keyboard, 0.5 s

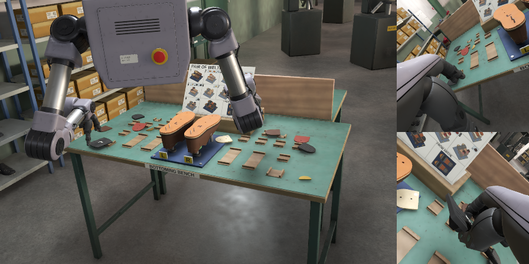R 191 656 1648, 0 100 2, 33 -2 94, 0, tips 10 43 122, 21 49 122, 5 46 63, -12 43 56, -28 40 51. L -489 617 1453, -1 99 16, -13 16 -98, 96, tips 15 10 124, 25 -100 126, 5 -104 126, -11 -40 66, -27 -37 59. Base. Camera 837, -3 40 92, 100 7 0

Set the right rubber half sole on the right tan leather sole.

R> a13 r13 w20 e9 thumb -1 -6 3 index 1 7 3
